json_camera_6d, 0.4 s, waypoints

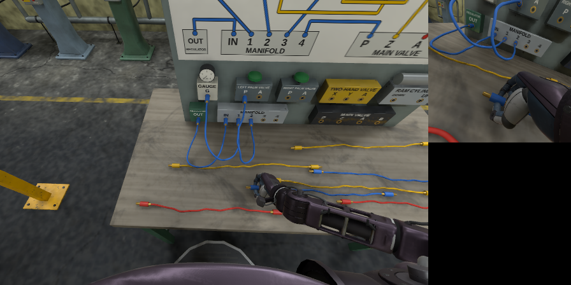R 141 159 657, -38 47 80, 12 -83 54, 4, tips 15 25 90, 16 47 92, 5 37 54, -8 34 48, -18 33 44. Base. Head 2 56. Camera 1448, 0 -56 -83
{"arm": {"position": [0.141, 0.159, 0.657], "rotation": [-0.919, -0.301, -0.255, 0.122, -0.831, 0.542], "gripper": 0.004, "thumb": [0.015, 0.025, 0.090], "index": [0.016, 0.047, 0.092], "middle": [0.005, 0.037, 0.054], "ring": [-0.008, 0.034, 0.048], "little": [-0.018, 0.033, 0.044]}, "base": [0.000, 0.000, 0.000], "head": [0.027, 0.978]}

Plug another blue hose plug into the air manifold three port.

{"arm": {"position": [0.085, 0.116, 0.597], "rotation": [-0.851, -0.375, -0.367, 0.057, -0.761, 0.646], "gripper": 0.000, "thumb": [0.016, 0.036, 0.084], "index": [0.019, 0.030, 0.080], "middle": [0.005, 0.038, 0.053], "ring": [-0.008, 0.035, 0.047], "little": [-0.018, 0.035, 0.043]}, "base": [0.000, 0.000, 0.000], "head": [0.027, 0.978]}
